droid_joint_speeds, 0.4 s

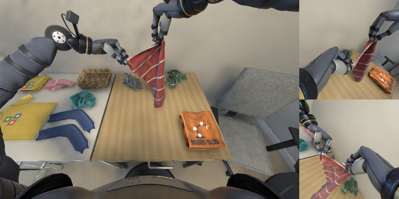R joints 131 37 -106 107 90 -45 47, 545 -25 1241, 22 21 -95, 80 52 30, 0, tips 15 39 125, 21 51 126, 7 51 126, -13 47 122, -28 49 110. L joints 77 56 -63 104 111 -49 33, 534 101 1157, -24 -73 -65, -92 38 -9, 0, tips 15 -41 125, 22 -50 126, 5 -47 125, -12 -47 122, -28 -49 109. Torso joints 702. Base. Head 0 52. Camera 126 0 1406, 61 0 -79, 0 -100 0

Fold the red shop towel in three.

[-0.02, -0.08, -0.04, -0.15, 0.09, -0.09, 0.05, 1.00, 0.000, 0.000, 0.000, 0.000, 0.000, 0.000, 0.000, 0.000, 0.000, 0.000, 0.000, 0.000, 0.000, 0.000, 0.000, 0.46, -0.07, -0.17, -0.02, -0.44, -0.32, 0.22, 1.00, 0.000, 0.000, 0.000, 0.000, 0.000, 0.000, 0.000, 0.000, 0.000, 0.000, 0.000, 0.000, 0.000, 0.000, 0.000, 0.003, 0.000, 0.000, 0.000, 0.00, 0.00]
